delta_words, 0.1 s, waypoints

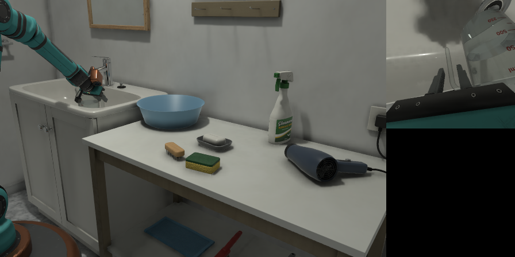R -471 420 1682, 29 67 68, -91 -2 42, 30. Camera 1199, 0 33 95, 100 0 0

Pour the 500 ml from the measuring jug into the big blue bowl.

R right 1 down 1 tipaway 0
